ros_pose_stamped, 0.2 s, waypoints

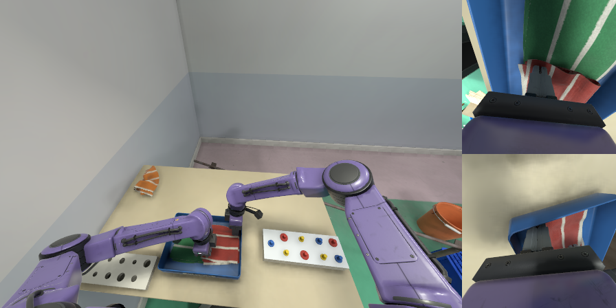R 379 -2 832, -29 1 -96, -96 4 29, 4. L 299 107 827, -14 -6 -99, 99 -3 -14, 3. Base. Head 3 44. Camera 132 4 1535, 72 4 -70, 5 -100 0
right_pose: {position: {x: 0.3793, y: -0.0018, z: 0.8315}, orientation: {x: 0.686, y: -0.713, z: -0.105, w: 0.103}}
right_gripper: {position: 0.0038}
left_pose: {position: {x: 0.2987, y: 0.1074, z: 0.8272}, orientation: {x: -0.714, y: -0.696, z: 0.072, w: 0.025}}
left_gripper: {position: 0.0031}
base: {forward: 0.0000, left: 0.0000, turn_left: 0.000}
head: {pan: 0.053, tilt: 0.769}

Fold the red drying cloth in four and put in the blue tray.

right_pose: {position: {x: 0.3793, y: -0.0018, z: 0.8315}, orientation: {x: 0.685, y: -0.712, z: -0.110, w: 0.106}}
right_gripper: {position: 0.0052}
left_pose: {position: {x: 0.2885, y: 0.1063, z: 0.8270}, orientation: {x: -0.713, y: -0.696, z: 0.078, w: 0.031}}
left_gripper: {position: 0.0065}
base: {forward: 0.0000, left: 0.0000, turn_left: -0.001}
